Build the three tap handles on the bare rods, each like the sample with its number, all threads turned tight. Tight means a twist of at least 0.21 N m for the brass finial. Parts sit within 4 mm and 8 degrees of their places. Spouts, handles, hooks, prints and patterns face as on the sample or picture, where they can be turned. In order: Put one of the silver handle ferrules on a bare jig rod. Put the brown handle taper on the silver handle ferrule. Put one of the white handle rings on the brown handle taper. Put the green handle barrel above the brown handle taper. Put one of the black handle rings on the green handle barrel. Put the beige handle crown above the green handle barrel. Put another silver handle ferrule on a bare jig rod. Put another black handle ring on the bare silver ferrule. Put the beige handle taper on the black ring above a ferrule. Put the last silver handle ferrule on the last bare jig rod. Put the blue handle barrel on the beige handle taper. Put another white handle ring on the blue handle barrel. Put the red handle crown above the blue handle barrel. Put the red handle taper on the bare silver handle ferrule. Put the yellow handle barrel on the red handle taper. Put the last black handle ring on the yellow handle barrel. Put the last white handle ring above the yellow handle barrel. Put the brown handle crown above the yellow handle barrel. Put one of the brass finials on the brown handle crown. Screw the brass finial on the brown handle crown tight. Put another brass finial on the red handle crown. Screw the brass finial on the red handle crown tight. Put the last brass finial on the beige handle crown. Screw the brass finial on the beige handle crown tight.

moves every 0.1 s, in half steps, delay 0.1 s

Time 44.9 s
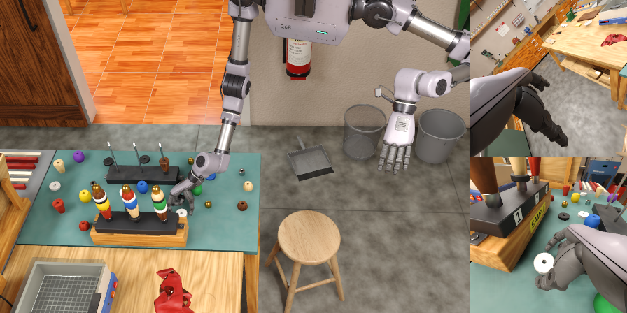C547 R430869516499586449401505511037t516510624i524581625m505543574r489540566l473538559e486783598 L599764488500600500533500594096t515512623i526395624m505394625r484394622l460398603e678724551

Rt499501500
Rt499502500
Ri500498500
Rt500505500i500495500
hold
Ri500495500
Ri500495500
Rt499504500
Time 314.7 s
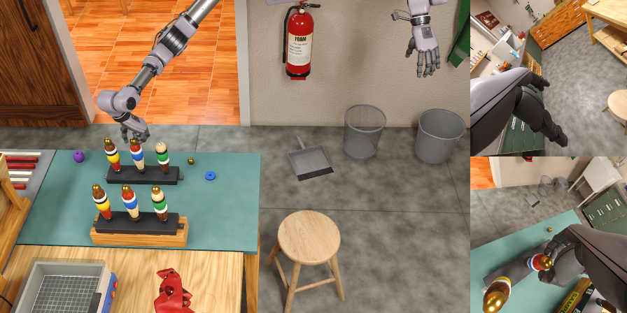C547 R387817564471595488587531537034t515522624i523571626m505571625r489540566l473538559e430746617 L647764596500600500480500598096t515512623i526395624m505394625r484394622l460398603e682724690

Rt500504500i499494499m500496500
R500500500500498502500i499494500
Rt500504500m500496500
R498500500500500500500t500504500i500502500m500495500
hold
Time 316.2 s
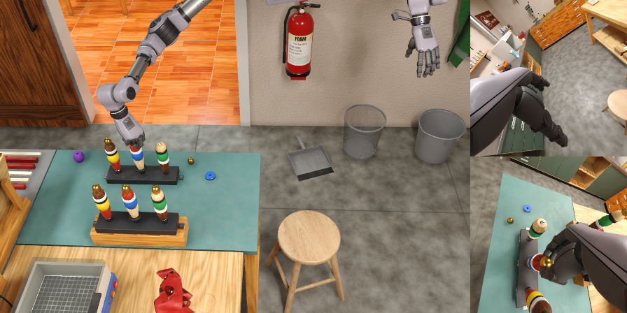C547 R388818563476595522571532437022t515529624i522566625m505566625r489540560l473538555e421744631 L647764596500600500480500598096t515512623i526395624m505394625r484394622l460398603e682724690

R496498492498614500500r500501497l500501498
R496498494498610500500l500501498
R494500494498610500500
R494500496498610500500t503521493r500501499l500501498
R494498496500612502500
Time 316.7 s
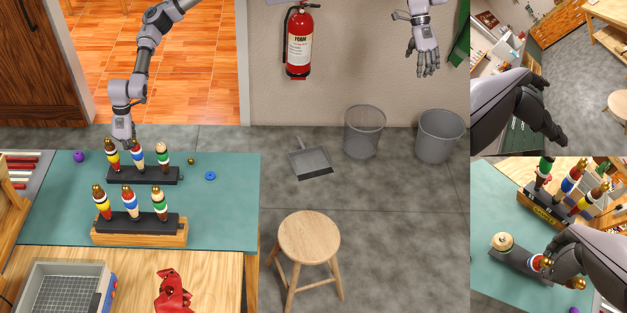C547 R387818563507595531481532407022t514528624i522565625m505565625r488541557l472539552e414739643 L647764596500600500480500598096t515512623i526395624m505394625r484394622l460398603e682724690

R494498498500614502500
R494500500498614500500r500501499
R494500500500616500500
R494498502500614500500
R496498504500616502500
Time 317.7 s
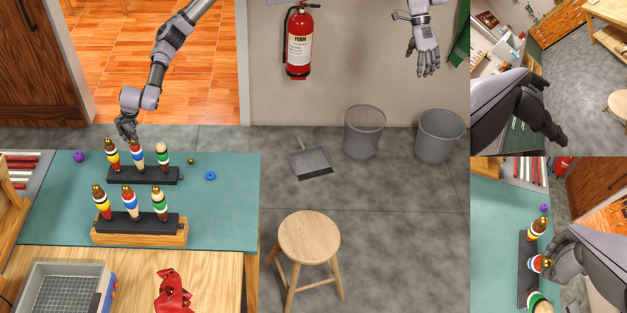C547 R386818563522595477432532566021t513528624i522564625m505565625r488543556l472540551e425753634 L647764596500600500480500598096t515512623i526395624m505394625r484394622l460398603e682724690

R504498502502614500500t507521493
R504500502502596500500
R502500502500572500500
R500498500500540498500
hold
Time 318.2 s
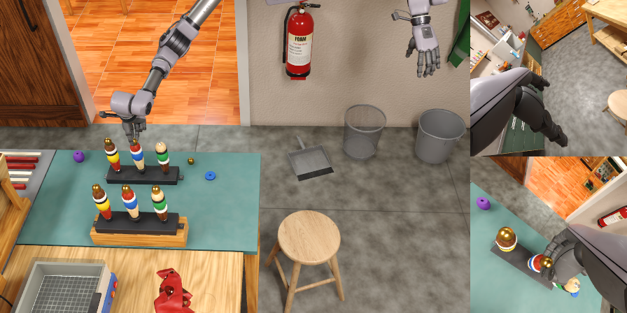C547 R387818564498595468505532595021t514529624i522565625m505566625r488543556l472540551e431752623 L647764596500600500480500598096t515512623i526395624m505394625r484394622l460398603e682724690

hold
R498498500500498500500t505517495i499492498m500491497
R498498500500492500500t502507498i500497499m500496499
R496500500500482500500t499500500i500501500m500501500
R494500500500470500500t499499500
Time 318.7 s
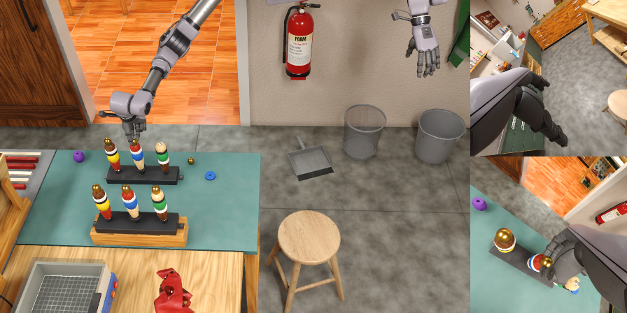C547 R387818564498595468504532595022t515529624i522566625m505566625r488543556l472540551e431752622 L647764596500600500480500598096t515512623i526395624m505394625r484394622l460398603e682724690

R494498498502448500500m500501500
R496500498502428500500t500499500i500501500m500501500
R498500496500410500500t500498500i500503500m500502500
R496500496500396500500t500496500m500504500
R496500494500392500500i500503500
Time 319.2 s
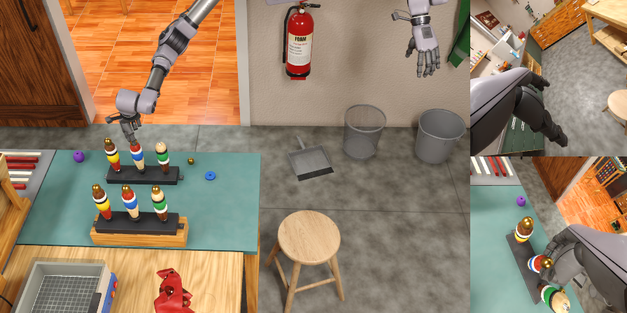C547 R386817563517595474446531578027t514526624i522568625m505569625r488543556l472540551e429753628 L647764596500600500480500598096t515512623i526395624m505394625r484394622l460398603e682724690

R498500494500392498500m500501500r500499502l500499502
R500500494500390500500t501499500r500499505l500499504
R502500492500390500500r500497506l501498506
R504500494500392498500r500498506l500498505
R504500494500390498500r500499505l500499504
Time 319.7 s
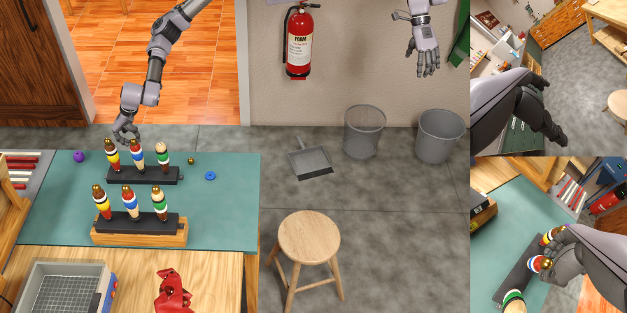C547 R387818562531595502405531495032t515524624i523571625m505571625r489540561l473538556e421750641 L647764596500600500480500598096t515512623i526395624m505394625r484394622l460398603e682724690

R504500494500392500500r500500504l500500503
R504500494500392500500
R504500498500390500500
R506500500500390498500
R506500500500390498500
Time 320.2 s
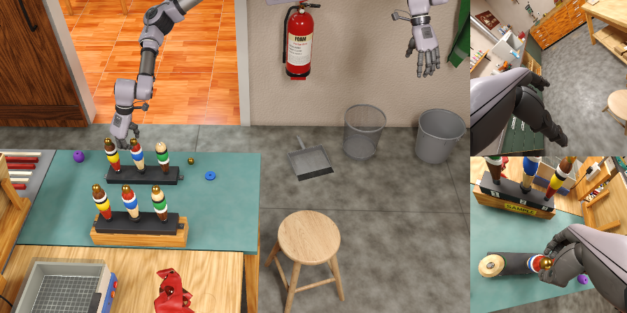C547 R387818562514595529455532416032t515524624i523571625m505571625r489540566l473538559e415741645 L647764596500600500480500598096t515512623i526395624m505394625r484394622l460398603e682724690

R504498500498390500500
R504498502500392500500
R504500504500390500500
R506500504500388500500
R504500506500388500500
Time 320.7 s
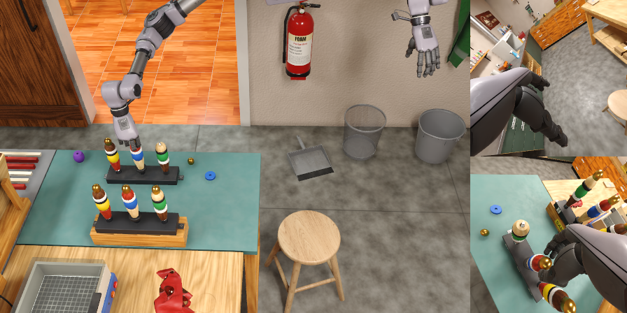C547 R388818563483595527549532419032t515524624i523571625m505571625r489540566l473538559e416741638 L647764596500600500480500598096t515512623i526395624m505394625r484394622l460398603e682724690

R502500506502390500500
R500502508502390500500
R500500508502390500500
R498500508502394502500
R498500506502414502500
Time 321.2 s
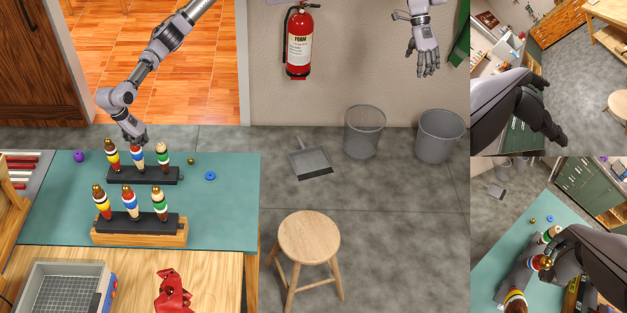C547 R388818563469595499595531500032t515524624i523571625m505571625r489540566l473538559e425745623 L647764596500600500480500598096t515512623i526395624m505394625r484394622l460398603e682724690

R498500504502438502500
R498500502502466502500
R500500502
hold
hold
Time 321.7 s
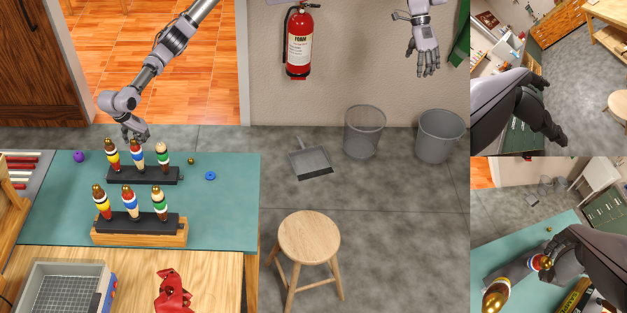C547 R387818564471595488588531537032t515524624i523571625m505571625r489540566l473538559e430746617 L647764596500600500480500598096t515512623i526395624m505394625r484394622l460398603e682724690

R498500500500498500500i500498500m500498500
R498500500500496500500t500504500i500495500m500495500
R500500500m500495500
Ri500495500m500495500
Rt500503501i500501500m500499500
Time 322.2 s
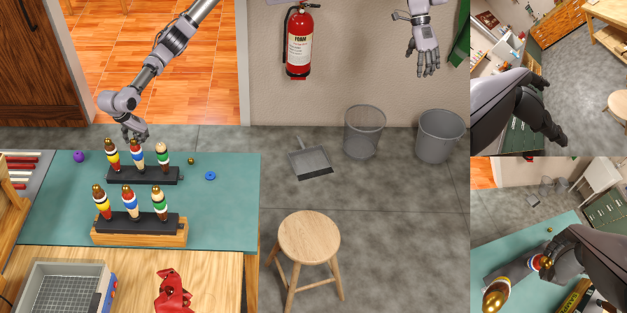C547 R387818564471595488587531538025t515527624i522567625m505567626r489540566l473538559e430746617 L647764596500600500480500598096t515512623i526395624m505394625r484394622l460398603e682724690

Ri500501500
R498500498500506500500t500505499i500495499m500496498
R500500498500514500500t501513496i499491498m500491497r500500497l500500497
R502500498500532500500t502519493i499487497m500487495
R502500496500552502500i499489497r500500497
R500500494500580502500t502520494i499488497m500488496r500500497l500500498
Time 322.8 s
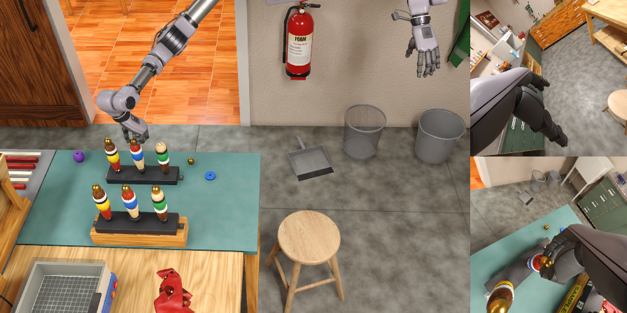C547 R388818564469595493592531522021t515529624i522565625m505566625r489540563l473538557e429746618 L647764596500600500480500598096t515512623i526395624m505394625r484394622l460398603e682724690

R500500492498602500500l500500498
R498498492498612500500i499489497r500500497l500500498
R498498492498614500500t502520493r500501497l500500498
R496500492498614502500
R496500492498614502500r500501497l500501498
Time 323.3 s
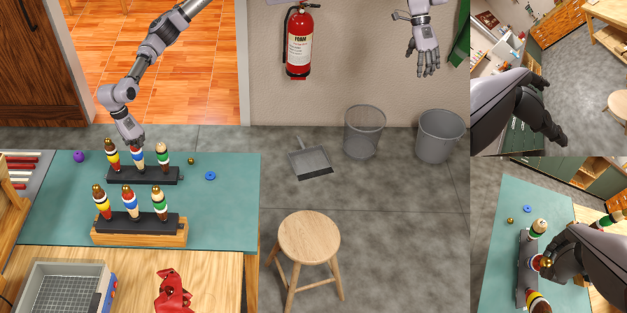C547 R388818563476595522570532436021t515529624i522565625m505565626r489541559l473538554e421744631 L647764596500600500480500598096t515512623i526395624m505394625r484394622l460398603e682724690

R494498492498612500500
R494498494498612500500
R492498496498610500500t503522493i499491497r500501499l500501499
R492498496500608500500
R492498498500612500500
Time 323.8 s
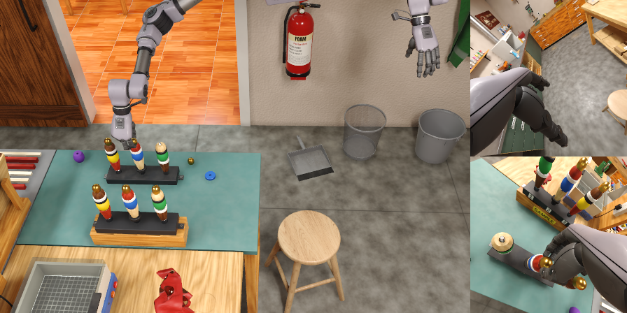C547 R387818563506595531480532407021t514528624i522564625m505564626r488542556l472539552e414740643 L647764596500600500480500598096t515512623i526395624m505394625r484394622l460398603e682724690

R494498500500614500500
R494498500500616500500
R494500502500614500500
R494498504500616500500
R496498504500616500500
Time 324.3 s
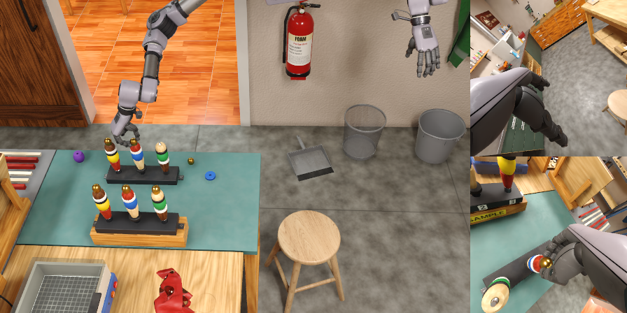C547 R387818563530595509409532472021t514528624i522563625m505564625r488542556l472540552e417745644 L647764596500600500480500598096t515512623i526395624m505394625r484394622l460398603e682724690

R498498504500616500500
R500498504502616500500
R500500504502614500500
R502498504500616500500
R504498504500616498500t506522493r500501500l500501499
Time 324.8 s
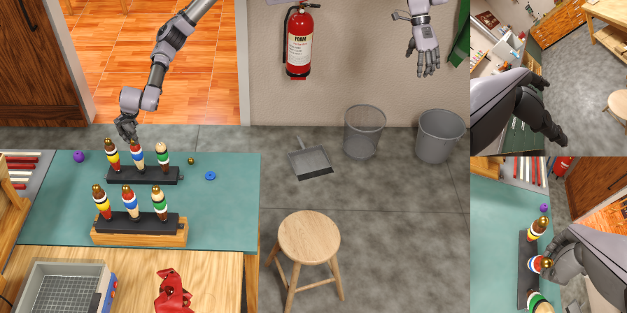C547 R386818563522595478432531566021t513528624i522563625m505565626r488542556l472540552e426753634 L647764596500600500480500598096t515512623i526395624m505394625r484394622l460398603e682724690

R504498502500614498500
R506498500502598498500
R504498500502572498500
R502498498500542500500
R500500498500516500500
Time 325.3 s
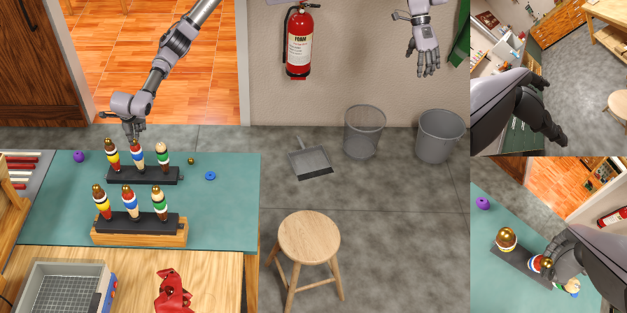C547 R387818564498595469505531595021t514529624i522564625m505565626r488543556l472540551e431752622 L647764596500600500480500598096t515512623i526395624m505394625r484394622l460398603e682724690

hold
hold
R498498498500496498500t504513497i500494499m500493498
R498498498500492498500t501502500i500499500m500499500
R498500498498482500500t500499500i500501500m500501500
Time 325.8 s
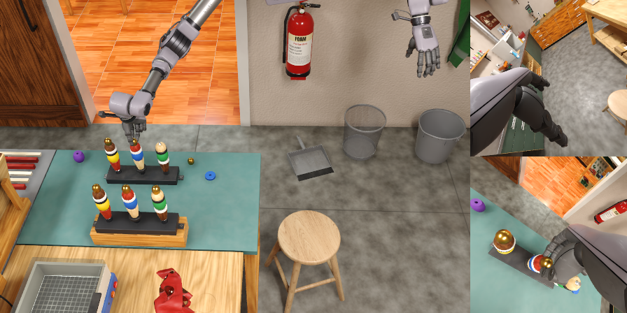C547 R387818564497595469507531595022t514528624i522565625m505565626r488543556l472540551e432752621 L647764596500600500480500598096t515512623i526395624m505394625r484394622l460398603e682724690

R496500498500470500500
R496500498502448498500t500499500m500501500
R500500496504426498500t500499500i500501500
R498500494504408502500t500496500i500504500m500503500
R498502492504394504500t500495500i500505500m500505499r500498504l500498503
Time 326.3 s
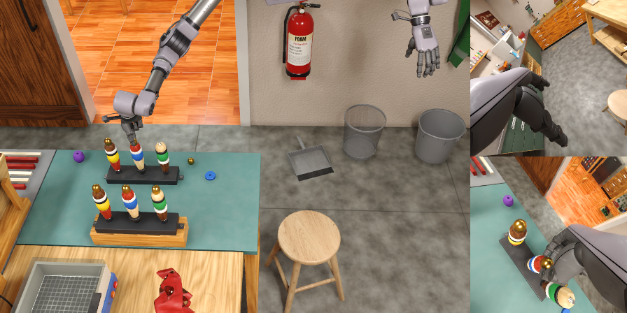C547 R386818563512596473462529588026t514526624i522566625m505568626r488543556l472540551e431753625 L647764596500600500480500598096t515512623i526395624m505394625r484394622l460398603e682724690

R500502494504390504500t501496500r500497506l500499504
R500500494504386504500m500502499r500497507l500499504
R502500494502388506500t501500500i500501500r500499506l500499505
R502500494500386506500i500501500m500499500
R504502496500386506500l500499504
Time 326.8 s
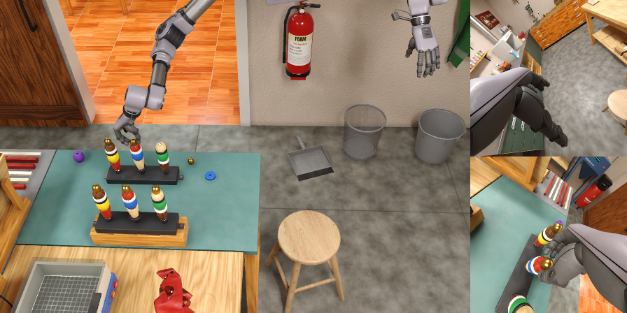C547 R387818562523597497403524511034t515522624i523571625m505572625r489540564l473538556e424753638 L647764596500600500480500598096t515512623i526395624m505394625r484394622l460398603e682724690

R504500496498386506500r500500501
R506500498496386504500r500500501
R506500500496388502500
R504500500494398502500
R502500500494410500500
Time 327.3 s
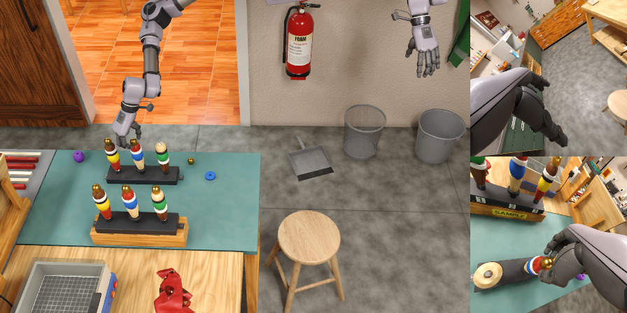C547 R388818563510598516442519420034t515522624i523571625m505572625r489540566l473538559e412738650 L647764596500600500480500598096t515512623i526395624m505394625r484394622l460398603e682724690

R500500500496416500500
R500500500496422500500
R500498502498426498500
R500498502500426500500
R500498500500420500500
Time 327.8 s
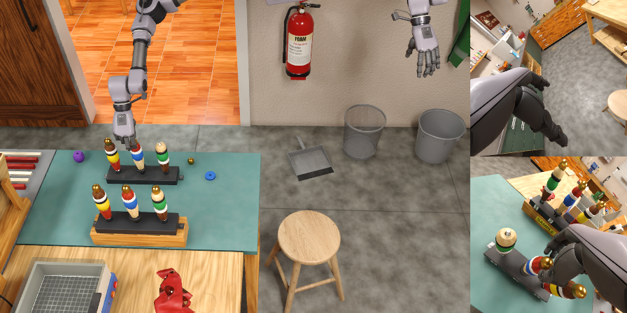C547 R387818563497599516513516402034t515522624i523571625m505572625r489540566l473538559e409730648 L647764596500600500480500598096t515512623i526395624m505394625r484394622l460398603e682724690

R502500502500418498500
R504500502500422498500
R502500502500432500500
R502500502502456500500
R500500502502480500500
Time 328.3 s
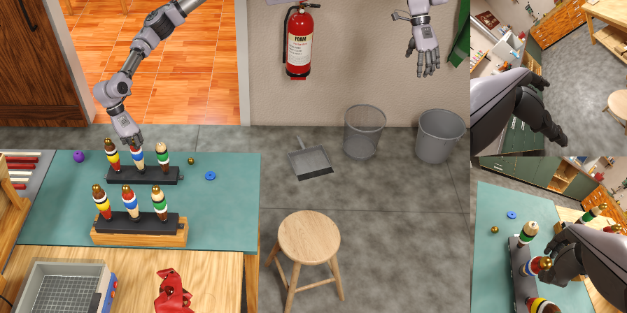C547 R388818563489599510571515432034t515522624i523571625m505572625r489540566l473538559e416740636 L647764596500600500480500598096t515512623i526395624m505394625r484394622l460398603e682724690

hold
hold
R500500500500500502500
Rt500504500i500496500m500496500
Rt500505500i500495500m500495500
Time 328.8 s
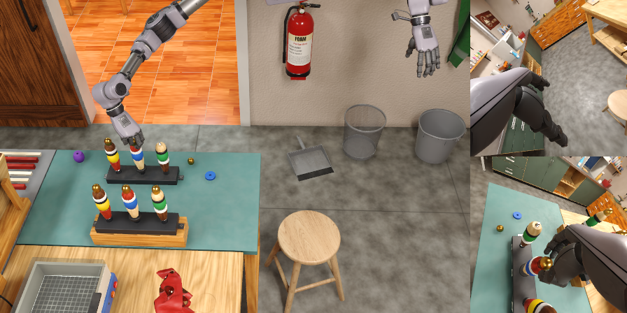C547 R388818563488599510575515435034t515522624i523571625m505571625r489540566l473538559e418741633 L647764596500600500480500598096t515512623i526395624m505394625r484394622l460398603e682724690

Rm500495500
Rt500504500i500495500m500495500
Rt500499500i500495500m500495500
Ri500495500m500495500
Rt500502500i500499500m500499500
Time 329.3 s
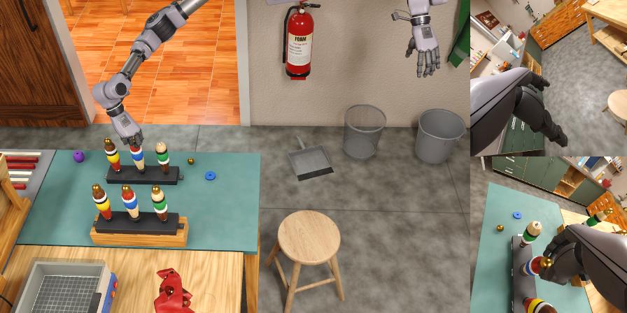C547 R388818563488599510575515435024t515526625i522565626m505564626r489540566l473538559e418741633 L647764596500600500480500598096t515512623i526395624m505394625r484394622l460398603e682724690

Rt502522494i499492497m500493496r500500498l500500499
Rt504538485i499484494m500485493r500500497l500500497
Rt506545477i498478490m500480489
R500500500500508500500t506542478i498478491r500500497
R500500498500522500500t506543478i498477491m500478489r500500497l500500498
R500500498500538500500l500500498
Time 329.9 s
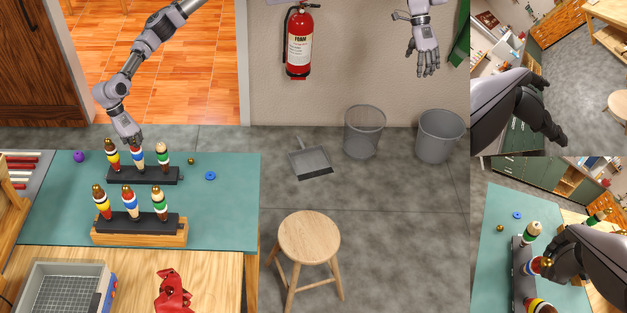C547 R387818563488599510573515434019t514529624i522564625m505564625r489540563l473538557e417741634 L647764596500600500480500598096t515512623i526395624m505394625r484394622l460398603e682724690

R500502496500552500500r500500497l500500498
R500502496500558500500t508543478l500501498
R500502496500562500500
R498502496500562500500r500501498l500501498
R498502496498562502500
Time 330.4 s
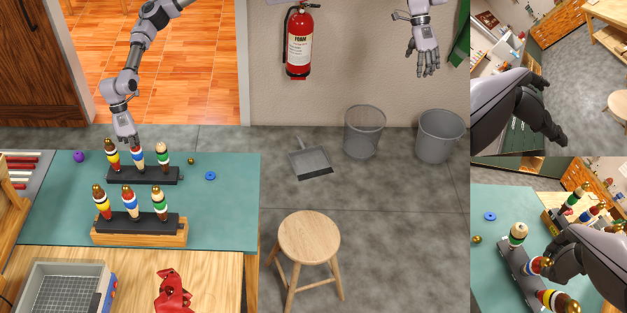C547 R388818563495599515535516408019t514529624i522563625m505563625r489540559l473539554e411733644 L647764596500600500480500598096t515512623i526395624m505394625r484394622l460398603e682724690

R500502496498562502500
R500500496498562500500t508544477r500501498l500501498
R498500496498556500500
R498500496498542500500
R498500496500526500500
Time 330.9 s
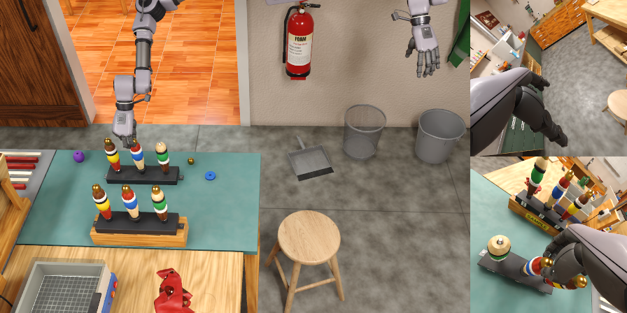C547 R388818563503599515481515403019t512528624i522562625m505563625r488542556l472540551e409729650 L647764596500600500480500598096t515512623i526395624m505394625r484394622l460398603e682724690

R500500496500512500500
Rt512544477r500501500
hold
hold
R498500496500508500500
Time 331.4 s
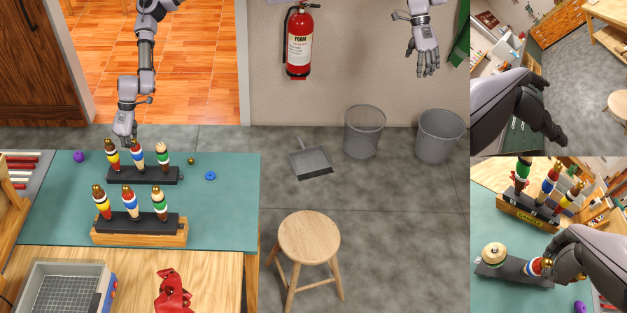C547 R388818563505599514469515406019t511528624i522562625m505563625r488543556l472540551e409730651 L647764596500600500480500598096t515512623i526395624m505394625r484394622l460398603e682724690

R498500496500518500500t513545477
R498500496500522502500
R498500496500520502500
R500500496500512500500
R500500496498506500500
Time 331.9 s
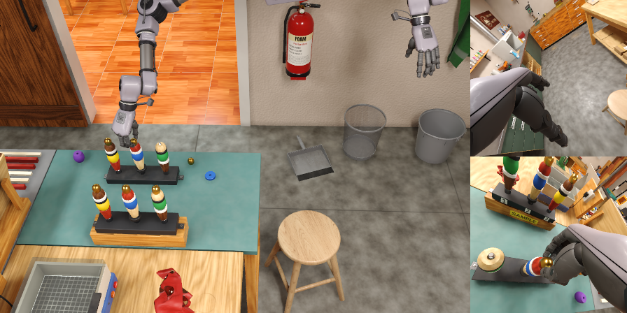C547 R387818563506599514457515411019t512528624i522562625m505563625r488543556l472540551e410732651 L647764596500600500480500598096t515512623i526395624m505394625r484394622l460398603e682724690

hold
Rt513545476i498480491
hold
R500500496500508500500
R500500496500520500500
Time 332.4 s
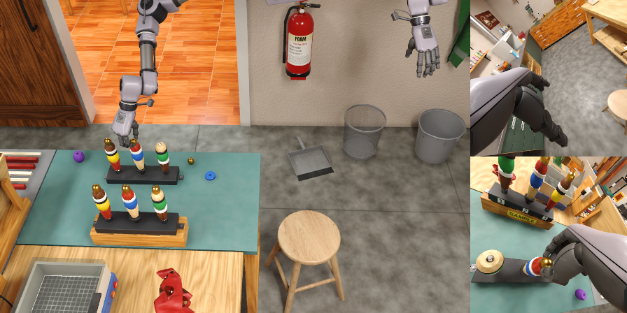C547 R387818563507599513455515412019t513528624i522562625m505563625r488543556l472540551e410732651 L646764596500600500480500598096t515512623i526395624m505394625r484394622l460398603e682724690

R500500496500522500500
R500500496500520500500
R500500496498514502500
hold
R500500496500502500500
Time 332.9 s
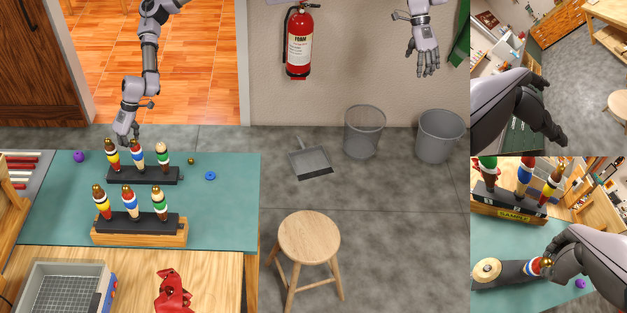C547 R387818563509599512442515420019t514528624i522562625m505563625r488543556l472540551e411735652 L647764596500600500480500598096t515512623i526395624m505394625r484394622l460398603e682724690

hold
hold
hold
R500500496500512500500
R500500496500524500500
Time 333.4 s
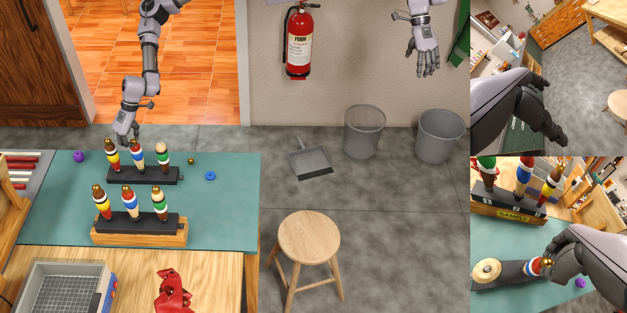C547 R387818563509599512441515420019t514528624i522562625m505563625r488543556l472540551e411735652 L647764596500600500480500598096t515512623i526395624m505394625r484394622l460398603e682724690

R500500496500524502500
R500500496500516502500t513545476
R500500496500510500500
hold
hold
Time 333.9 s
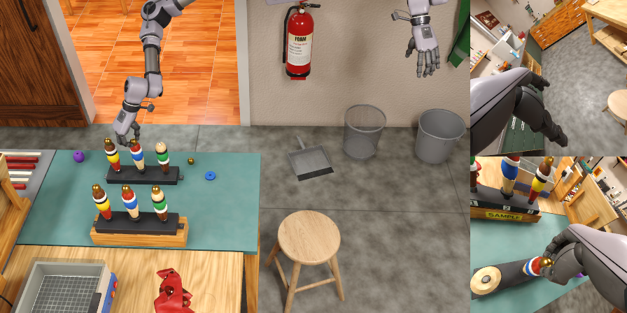C547 R387818563510599511430515430019t514528624i522562625m505563625r488543556l472540551e412738652 L647764596500600500480500598096t515512623i526395624m505394625r484394622l460398603e682724690

Rt509535485i499484494m500484492
Rt503513497i499494499m500494498
Rt500499500i500501500m500501500
hold
Rt501500500i500501500m500501500
Rt502501500i500501500m500501500
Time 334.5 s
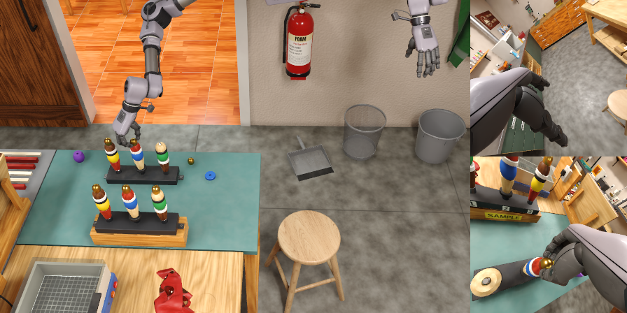C547 R387818562511599511429515431024t513525625i522563625m505564625r488543556l472540551e412738651 L647764596500600500480500598096t515512623i526395624m505394625r484394622l460398603e682724690

Rt501499500i500503500m500503500
Rt501495499i501507500m500507500r500499503l500499502
Rt501493499i501510500m500510500r500499505l501498505
Rt501495499i501507500m500506500r500499505l501498507
Rt500499500r500499506
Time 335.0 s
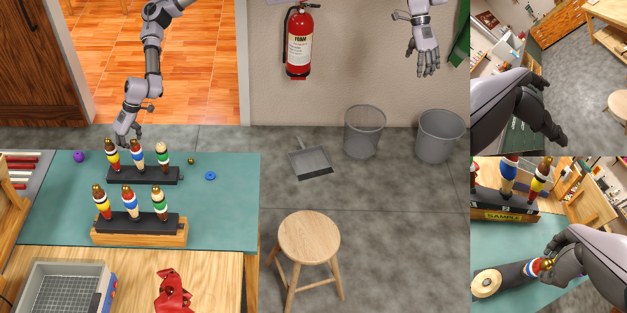C547 R387818562511599511429515431037t515520624i523572625m505572625r488542559l473538554e412739651 L647764596500600500480500598096t515512623i526395624m505394625r484394622l460398603e682724690

Rr500499505l500500504
Rr500499504l500500502
hold
Rt500501500r500499501l500500501
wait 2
R500500500500496500500
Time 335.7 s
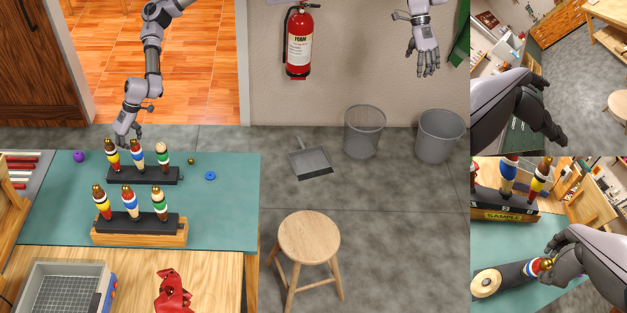C547 R387818562511599511429515431038t515520624i523573625m505573625r489540566l473538559e412739651 L647764596500600500480500598096t515512623i526395624m505394625r484394622l460398603e682724690

R500500500500490500500
R502500500500482500500
R502500500500470500500
R502500500500450500500
R502500500500432500500
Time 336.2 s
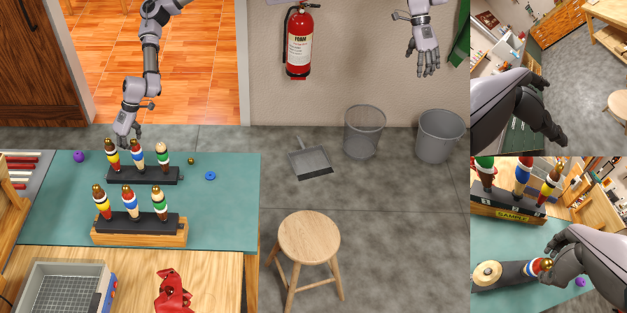C547 R387818562508599513444515419038t515520624i523573625m505573625r489540566l473538560e411736652 L647764596500600500480500598096t515512623i526395624m505394625r484394622l460398603e682724690

R504500500500426500500
R504500500500426500500
R502498500500438500500
R502498500500452500500
R502498500500472498500
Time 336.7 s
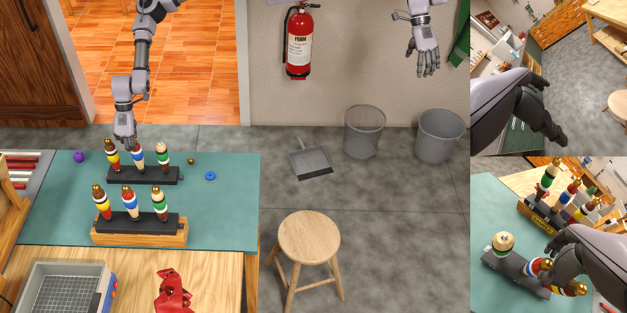C547 R388818562499599515502515401038t515520624i523573625m505573625r489540566l473538560e409730649 L647764596500600500480500598096t515512623i526395624m505394625r484394622l460398603e682724690

R502500502500488498500
hold
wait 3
Rt500502500i500498500m500497500
Rt500504500i500496500m500495500
Rt500504500i500496500m500495500
